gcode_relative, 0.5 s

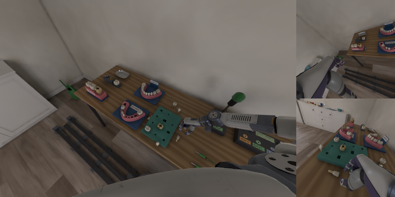R 361 -307 56, -25 30 -92, 77 64 0, 11, tips 15 29 124, 15 66 125, 6 43 74, -10 40 66, -21 39 59. L 372 457 498, 0 0 -100, -100 0 0, 96, tips 15 12 123, 21 -106 124, 4 -106 125, -13 -107 122, -28 -104 102. Base. Head -11 50. Camera 126 -15 744, 64 -12 -76, -19 -98 0

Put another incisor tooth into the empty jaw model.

T1 G91 G1 X-9.4 Y22.3 Z-17.5 A0.7 B0.9 C2.4 S11.1
